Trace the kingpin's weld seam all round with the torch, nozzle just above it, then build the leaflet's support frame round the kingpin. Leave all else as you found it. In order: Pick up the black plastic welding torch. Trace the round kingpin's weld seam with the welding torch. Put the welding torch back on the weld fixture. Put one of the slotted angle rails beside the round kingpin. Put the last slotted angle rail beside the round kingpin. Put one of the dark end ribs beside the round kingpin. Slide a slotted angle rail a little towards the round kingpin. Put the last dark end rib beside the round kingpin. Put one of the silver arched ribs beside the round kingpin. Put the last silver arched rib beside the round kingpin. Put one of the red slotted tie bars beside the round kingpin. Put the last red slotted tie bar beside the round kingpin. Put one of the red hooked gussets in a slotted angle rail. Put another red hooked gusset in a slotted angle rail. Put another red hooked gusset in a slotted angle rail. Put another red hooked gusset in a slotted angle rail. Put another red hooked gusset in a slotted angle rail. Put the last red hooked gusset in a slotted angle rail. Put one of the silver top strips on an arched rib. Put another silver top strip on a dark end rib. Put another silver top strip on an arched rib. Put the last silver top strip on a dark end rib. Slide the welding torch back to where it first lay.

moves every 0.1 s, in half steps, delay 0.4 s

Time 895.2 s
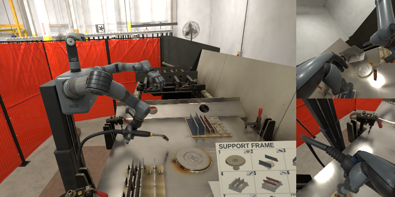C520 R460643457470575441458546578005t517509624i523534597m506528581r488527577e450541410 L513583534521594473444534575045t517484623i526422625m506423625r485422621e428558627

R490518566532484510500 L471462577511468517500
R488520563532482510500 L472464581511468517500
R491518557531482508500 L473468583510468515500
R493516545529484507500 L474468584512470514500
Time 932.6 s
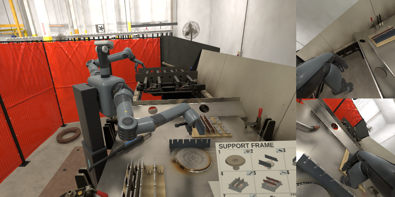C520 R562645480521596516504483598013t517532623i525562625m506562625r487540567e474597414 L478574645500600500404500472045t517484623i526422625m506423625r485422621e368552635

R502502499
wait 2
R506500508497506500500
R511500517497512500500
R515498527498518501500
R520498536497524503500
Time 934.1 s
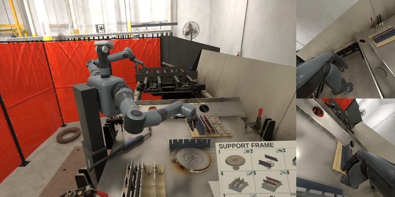C520 R570645493522598505535488593013t517532623i525562625m506562625r487540567e484588414 L478574645500600500404500472045t517484623i526422625m506423625r485422621e368552635

R533496558496538501500
R531496558494538500500
R531496558494536500500
R531496558496536501500
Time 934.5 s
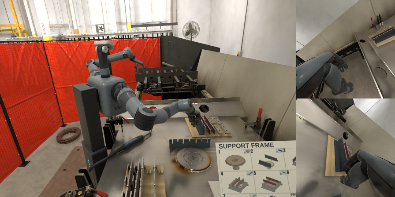C520 R576645505520598495559492580013t517532623i525562625m506562625r487540567e496589420 L478574645500600500404500472045t517484623i526422625m506423625r485422621e368552635

R531498558496536501500
R529496559496536501500
R529496559496536501500
R530496561496536501500
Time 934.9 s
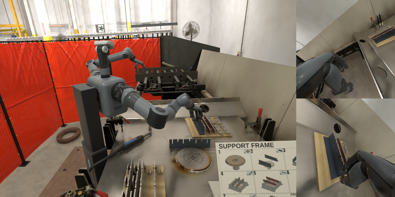C520 R583645517516598486579496561013t517532623i525562625m506562625r487540567e511594431 L478574645500600500404500472045t517484623i526422625m506423625r485422621e368552635

R531496558496536501500
R529496556496536501500
R527496551494534502500
R525498545494534502500
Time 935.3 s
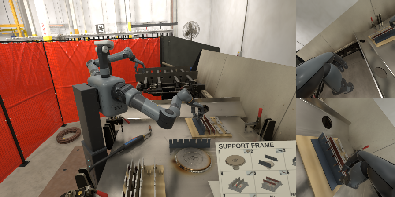C520 R589644528510597480593499536013t517532623i525562625m506562625r487540567e522604448 L478574645500600500404500472045t517484623i526422625m506423625r485422621e368552635

R519504539496528501500
R514514530497518500500
R511524519499508498500
R506530510e500502513
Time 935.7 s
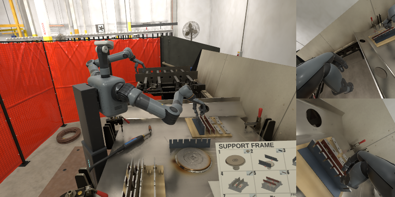C520 R596644540501597475599501510013t517532623i525562625m506562625r487540567e530609470 L478574645500600500404500472045t517484623i526422625m506423625r485422621e368552635

R503522503
hold
hold
hold
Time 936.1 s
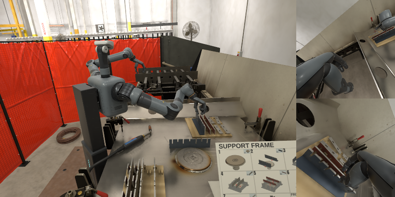C520 R599647546496596472600502495013t517532623i525562625m506562625r487540567e532610483 L478574645500600500404500472045t517484623i526422625m506423625r485422621e368552635

R502514496
R504530492
R502538493
R502538496
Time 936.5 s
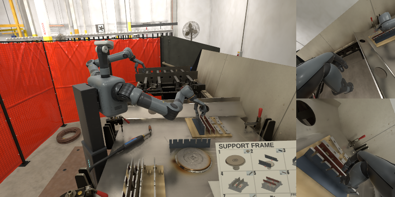C520 R599650547497596473600502495013t517532623i525562625m506562625r487540567e532610483 L478574645500600500404500472045t517484623i526422625m506423625r485422621e368552635

R500534497
R500528500
R500518500
hold
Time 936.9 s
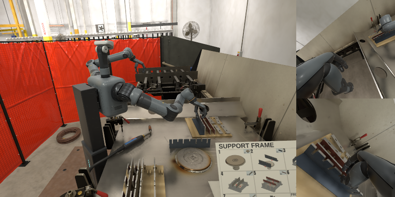C520 R600656545497596473600502495013t517532623i525562625m506562625r487540567e531611483 L478574645500600500404500472045t517484623i526422625m506423625r485422621e368552635

hold
hold
Rt500504500i499494499m500494499
hold
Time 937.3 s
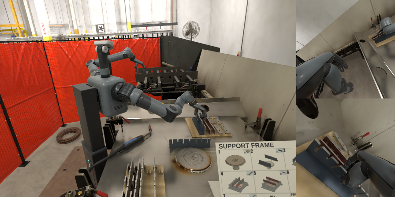C520 R600661545497596472600502495013t517532623i525562625m506562625r487540567e530613483 L478574645500600500404500472045t517484623i526422625m506423625r485422621e368552635

Rt500504500i499494500m500494500
Rt500504500i500496500m500495500
Rt500504500i500501500m500501500
Rt500504499i500497499m500497499
Rt502515495i499492497m500492496r500500498
Rt503524489i499486494m500486493r500500497
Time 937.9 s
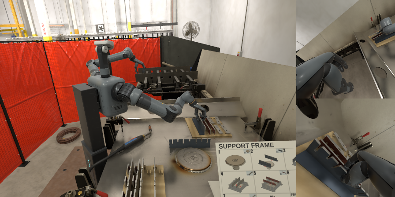C520 R600661545497596473600502495005t517535623i524557625m506557625r487540567e530613483 L478574645500600500404500472045t517484623i526422625m506423625r485422621e368552635

Rt504527487i499485493m500485492
Rt504527487i499485494m500485492r500500497
R499488498r500500497
R499472498
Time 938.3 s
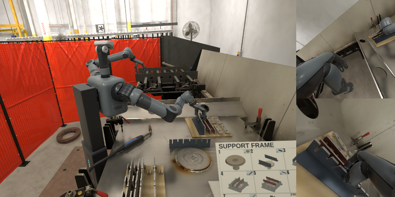C520 R600661545497596473600502495002t517538623i524555625m506556625r487540566e530613483 L478574645500600500404500472045t517484623i526422625m506423625r485422621e368552635

R500448500r500500497
R501422502
R496404501
R493402498i499484493m500488493r500501498e515468496
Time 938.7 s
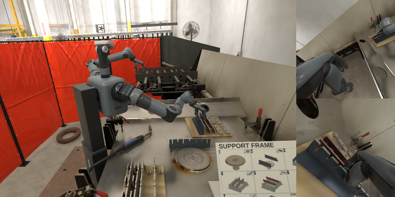C520 R600661545496596473600502495000t517538623i524554624m506555625r487540562e530613483 L478574645500600500404500472045t517484623i526422625m506423625r485422621e368552635

R490418485500494500500e511470475
R484446459501484502500e499482440
R476472428501476502500r500501498e484488404
R469488404500468503500
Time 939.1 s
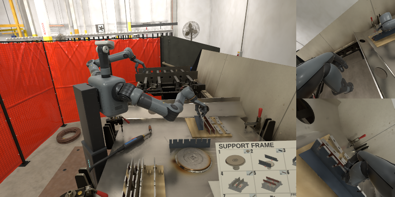C520 R600649545497596473600502495000t517538623i524555625m506553624r487540559e531610482 L479574645500600500404500472045t517484623i526422625m506423625r485422621e368552635

R464494392500464503500
R460496390501464502500
R461494394500464500500
R463494403500464500500
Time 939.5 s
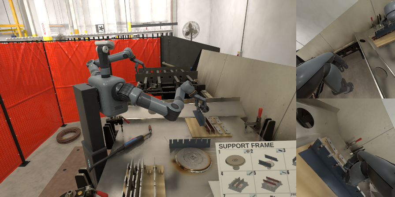C520 R598638538500596473600502506000t518538623i524555625m506553624r487542558e531606470 L479574646500600499404500472045t517484623i526422625m506423625r485422621e368552635

R464494410501466502500e417472411
R463494403500466503500e403506425
R464496395500466503500
R464492392500464500500
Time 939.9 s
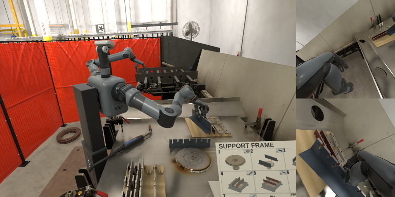C520 R590638515507596474595502533000t518538623i524555625m506553624r486542556e519599441 L479574644500600500404500472045t517484623i526422625m506423625r485422621e368552635

R461492392500462500500
R459490393497462500500
R461492397498464501500
R461494397500464500500
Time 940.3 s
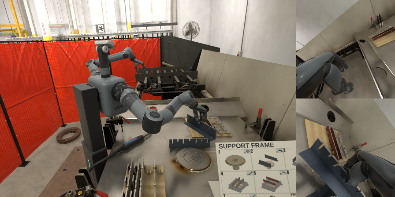C520 R583639495513597477582503557000t518538623i524555625m506553624r486542556e499597423 L479574645500600499404500472045t517484623i526422625m506423625r485422621e368551635

R462496396500462500500e432524497
R462498396500462503500e447534505
R462496399500462503500
R461496397501462502500
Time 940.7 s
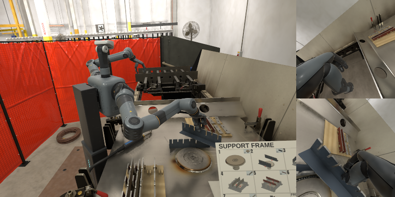C520 R576639472519596481563503578000t518538623i524555625m506553624r486542556e477598415 L479574645500600500404500472045t517484623i526422625m506423625r485422621e368551635

R460496400501462502500
R461496404500462503500
R466502416500466503500t502527487m500489494r500501500
R474520435501474502500
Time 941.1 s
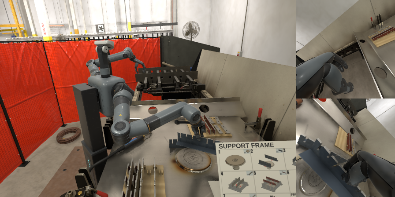C520 R569639450524596487539503592000t518538623i524555625m506553624r486542556e465602415 L479574645500600500404500472045t517484623i526422625m506423625r485422621e368552635

R482536457501484502500
R489550481
R495554497
R495544504498500501500e501510504
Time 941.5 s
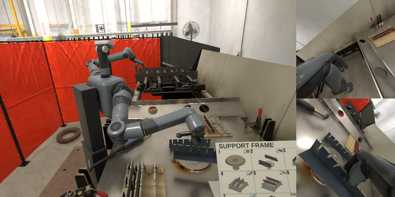C520 R562640429526596494513503599000t517538623i524555625m506553624r486542556e462602415 L479574644500600500404500472045t517484623i526422625m506423625r485422621e368552635

R497528505e501504502
R495508504
hold
hold
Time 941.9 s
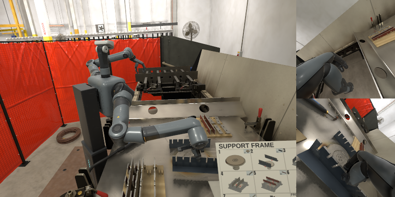C520 R560652423526596496506502600000t517538623i524555625m506553624r486543556e463606416 L479574644500600500404500472045t517484623i526422625m506423625r485422621e368552635

hold
hold
hold
R496490501
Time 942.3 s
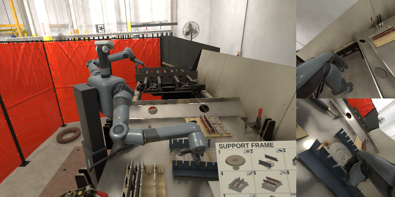C520 R560656423526597496506503600000t517538623i524555625m506553624r486543556e464606416 L479574644500600500404500472045t517484623i526422625m506423625r485422621e368552635

R494488502
hold
hold
hold
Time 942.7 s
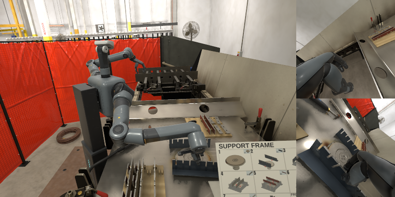C520 R560656423526597496506503600000t517538623i524555625m506553624r486543556e463606416 L479574645500600500404500472045t517484623i526422625m506423625r485422621e368552635

R497490503497496500500
R500490503497494500500
R501488504496492498500
R504488505494490500500
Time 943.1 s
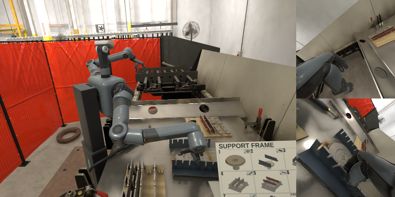C520 R560656423526597496506503600000t517538623i524555625m506553624r486543556e463606416 L479574645500600500404500472045t517484623i526422625m506423625r485422621e368552635

R501488504494490500500
R500490503497492500500
R498490504
hold
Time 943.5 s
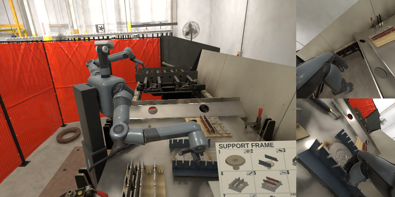C520 R560656423526596495502504600000t517538623i524555625m506553624r486543556e464606416 L479574644500600500404500472045t517484623i526422625m506423625r485422621e368552635

hold
hold
R496502501499500498500
R496514501
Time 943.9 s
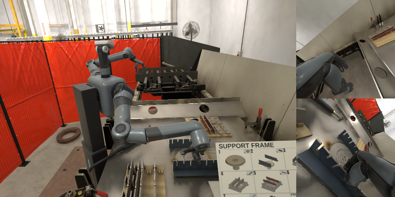C520 R561656424526596495496506600000t517538623i524555625m506553624r486543556e466605416 L479574645500600500404500472045t517484623i526422625m506423625r485422621e368552635

R497514503497500500500
R498508501
R496504501499500498500
R496502501
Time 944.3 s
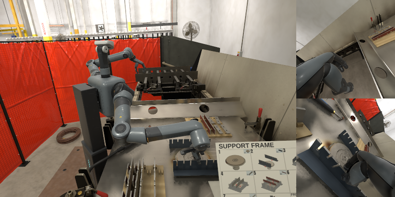C520 R561656424527596495496507600000t517538623i524555625m506553624r486543556e466606416 L479574645500600500404500472045t517484623i526422625m506423625r485422621e368552635

hold
hold
hold
hold
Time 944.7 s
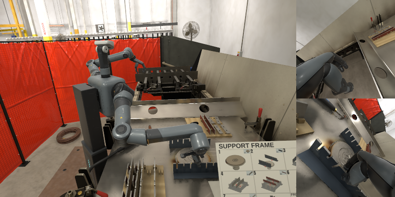C520 R561660423527596494496507600000t517538623i524554625m506553624r486543556e466607417 L479574644500600500404500472045t517484623i526422625m506423625r485422621e368552635

hold
hold
hold
R500502503t501516494i499491496m500494497
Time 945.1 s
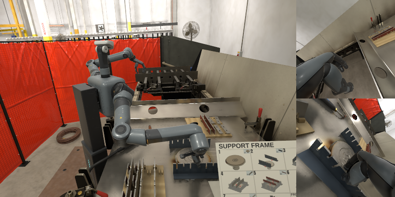C520 R561661423527596494497507600000t517538623i524554625m506553624r486543556e466607417 L479574645500600500404500472045t517484623i526422625m506423625r485422621e368552635

Rt500501500i500499500m500499500
Rt500499500i500501500m500501500
Rt500499500i500502500m500502500
R500502500t500499499i500503500m500503500
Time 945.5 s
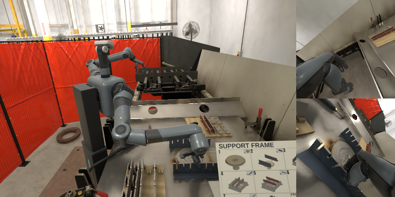C520 R561661423527596494497507600000t517538623i524554625m506553624r486543556e466607417 L479574645500600500404500472045t517484623i526422625m506423625r485422621e368552635

Rt500499499i500503500m500503500
Rt500497499i501506500m500506500r500499503
Rt500496500i500504500r500499505
Rr500499505
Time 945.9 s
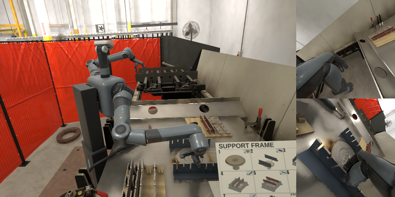C520 R561661424527596494497508600004t517535624i524555625m506554624r486543556e466607417 L478574645500600500404500472045t517484623i526422625m506423625r485422621e368552635

Rt500499501r500499505
R500494500t500501500r500499505
R499480498t500502500r500499504
R499462498r500499503
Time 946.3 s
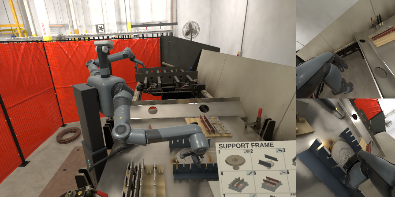C520 R561661424527596494496508600012t517532623i525561625m506560624r487542559e466607417 L478574645500600500404500472045t517484623i526422625m506423625r485422621e368552635

R499448498e499478490
R500440500e499476490
R502440499e501478492
R500446497
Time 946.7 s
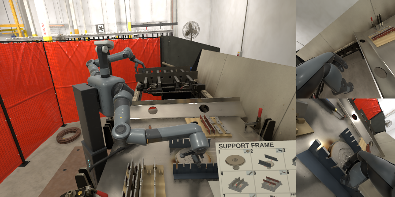C520 R561659424527596494496508600014t517531623i525561625m506561625r487541565e466607417 L478574645500600500404500472045t517484623i526422625m506423625r485422621e368552635

R500458497
R502472499
R500486500
hold
